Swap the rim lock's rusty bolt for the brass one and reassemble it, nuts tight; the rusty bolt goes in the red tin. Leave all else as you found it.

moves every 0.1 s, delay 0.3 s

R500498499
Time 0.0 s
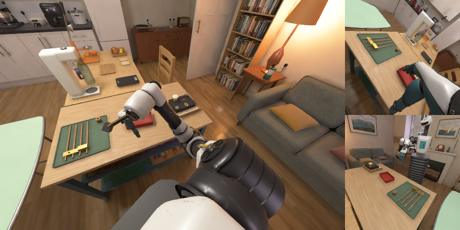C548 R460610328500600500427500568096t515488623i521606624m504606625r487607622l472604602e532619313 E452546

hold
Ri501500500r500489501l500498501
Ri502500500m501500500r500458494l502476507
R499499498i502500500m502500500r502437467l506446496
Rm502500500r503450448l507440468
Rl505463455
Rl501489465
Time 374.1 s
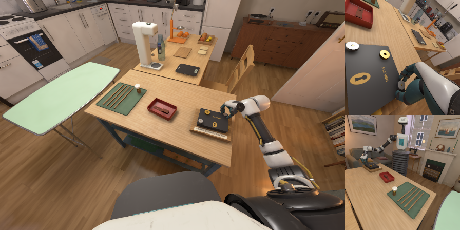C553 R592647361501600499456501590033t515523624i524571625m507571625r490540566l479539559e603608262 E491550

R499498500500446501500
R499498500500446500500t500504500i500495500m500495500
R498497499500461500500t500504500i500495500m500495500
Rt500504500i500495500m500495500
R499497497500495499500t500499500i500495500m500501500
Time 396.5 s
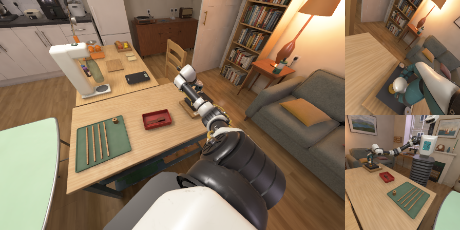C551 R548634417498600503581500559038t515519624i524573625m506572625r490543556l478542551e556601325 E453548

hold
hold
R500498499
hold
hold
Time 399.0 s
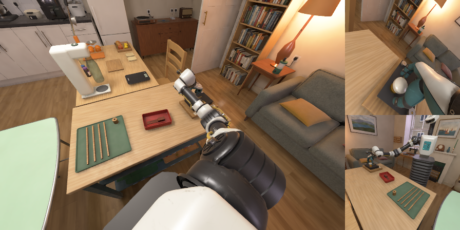C551 R548640417498600503581500559065t515506624i524586625m506587625r490542560l478540555e555603324 E453548

Rr500500502
Rl500500501
hold
R500497499
R500489499
R500479499
R500470498
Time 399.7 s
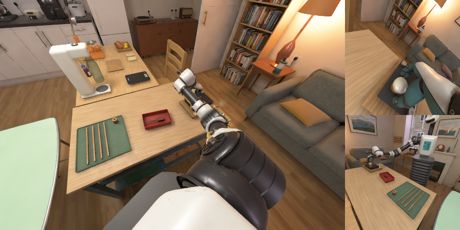C551 R548640417498600503581500559064t515507624i524587625m506587625r490540566l478539559e555603324 E453548

R500467498t500494500i500506500m500506500
R500462498500500499500t500482499i500518499m500518500
R500458499499500499500t500482499i500518499m500518500
R500455499498500499500t500488498
R500456499498500499500
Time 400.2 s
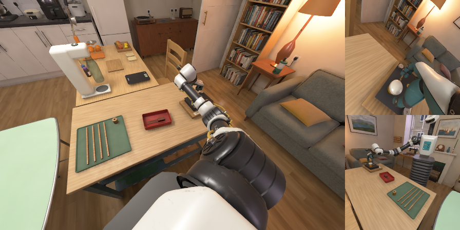C551 R548631417498600503581500559067t515506625i524588626m506588625r490540566l478539559e557600325 E453548

R499463499
R500472498499500499500m500501500
R500484498
hold
hold
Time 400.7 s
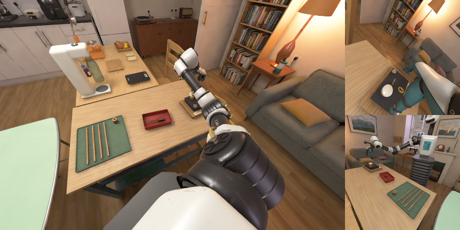C551 R548612417500600501581500559096t515488623i524606624m506606625r490540566l478539559e555594330 E453548

hold
hold
hold
hold
hold
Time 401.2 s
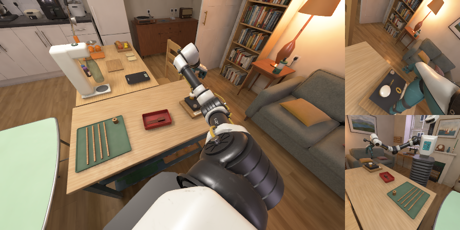C551 R548609417500600500581500559096t515488623i524606624m506606625r490540566l478539559e553592332 E453548

hold
hold
hold
hold
hold
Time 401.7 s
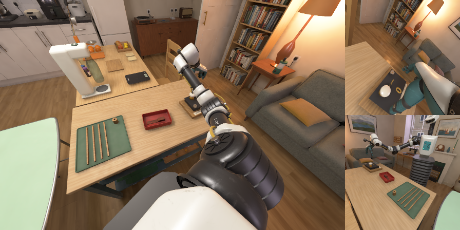C551 R548609417500600500581500559096t515488623i524606624m506606625r490540566l478539559e553592332 E453548

hold
hold
hold
hold
hold
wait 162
done
